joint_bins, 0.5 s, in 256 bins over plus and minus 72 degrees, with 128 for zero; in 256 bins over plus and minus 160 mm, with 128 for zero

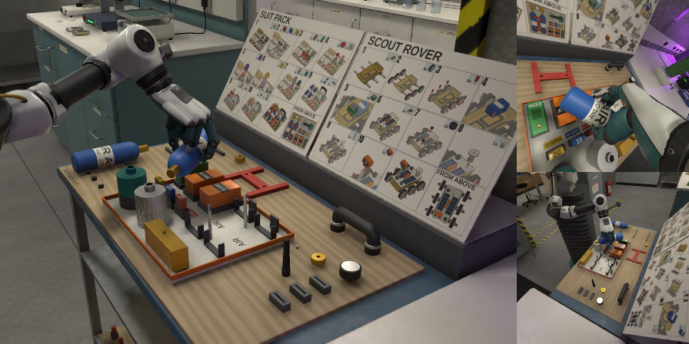R joints 0 49 104 17 -91 77, 400 -536 122, 0 6 -100, 36 -93 -6, 42, tips 15 18 124, 23 75 125, 6 75 125, -10 43 56, -22 42 51. Torso joints 445. Base. Camera -328 -1236 535, 73 54 -42, 59 -81 0

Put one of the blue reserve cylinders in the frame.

133 141 99 140 125 156 72 128 128 128 128 128 128 128 128 128 128 128 128 128 128 128 128 128 128 128
